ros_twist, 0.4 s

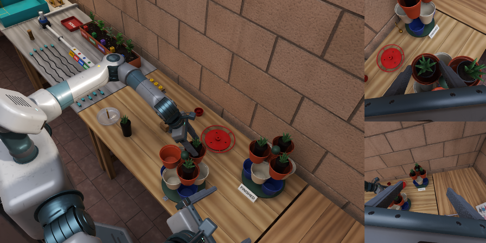R 410 -473 659, 80 18 -57, 2 -96 -29, 128. L 645 -39 265, 38 -29 -88, -61 -79 0, 78. Base. Camera 152 -647 1340, 37 53 -76, 84 -55 2

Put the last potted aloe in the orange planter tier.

right_twist: {linear: {x: -0.001, y: 0.000, z: 0.000}, angular: {x: 0.00, y: 0.00, z: 0.00}}
right_gripper: {position: 0.128}
left_twist: {linear: {x: -0.120, y: 0.152, z: 0.066}, angular: {x: 0.03, y: 0.03, z: 0.12}}
left_gripper: {position: 0.086}
cmd_vel: {linear: {x: 0.000, y: 0.000}, angular: {z: 0.000}}
